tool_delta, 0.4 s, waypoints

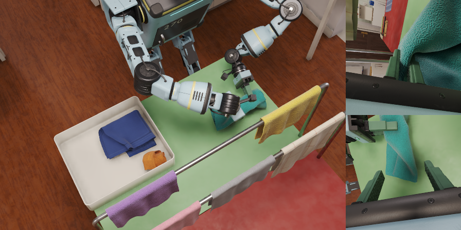R 194 1401 806, 23 88 42, 50 26 -82, 78. L 278 1494 901, 33 33 -88, -17 94 29, 14. Base. Camera 2372, -4 87 49, 100 4 0

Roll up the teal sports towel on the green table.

R505499501500499501503 L500497504510500501496 B500500500
